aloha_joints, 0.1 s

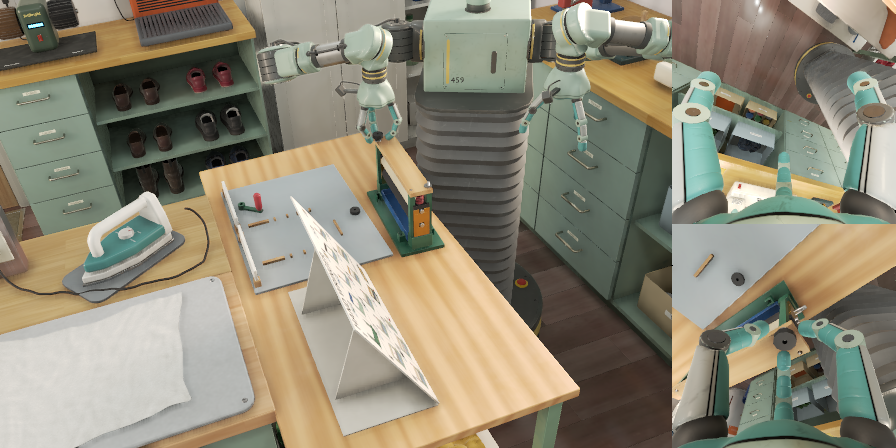R joints 95 53 -72 134 -119 130 72, 341 -226 1093, 0 0 -100, -82 57 0, 40, tips 0 -28 147, 24 14 147, -24 14 146. L joints 109 47 -82 117 -114 130 -62, 400 210 1154, 0 0 -100, 0 -100 0, 142, tips 0 82 147, 71 -41 147, -71 -41 147. Torso joints 400. Base. Camera 1751 65 1875, -77 -23 -59, -23 97 -9
[1.903, 0.812, -1.423, 2.047, -1.996, 2.261, -1.087, 1.00, 0.000, 0.082, 0.147, 0.071, -0.041, 0.147, -0.071, -0.041, 0.147, 1.665, 0.917, -1.250, 2.345, -2.076, 2.278, 1.256, 0.28, 0.000, -0.028, 0.147, 0.024, 0.014, 0.147, -0.024, 0.014, 0.146, 0.400, 0.000, 0.000, 0.000]

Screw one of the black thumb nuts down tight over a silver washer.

[1.903, 0.813, -1.423, 2.047, -1.996, 2.261, -1.087, 1.00, 0.000, 0.082, 0.147, 0.071, -0.041, 0.147, -0.071, -0.041, 0.147, 1.729, 0.928, -1.333, 2.346, -2.022, 2.197, 0.690, 0.28, 0.000, -0.028, 0.147, 0.024, 0.013, 0.146, -0.024, 0.014, 0.146, 0.400, 0.000, 0.000, 0.000]
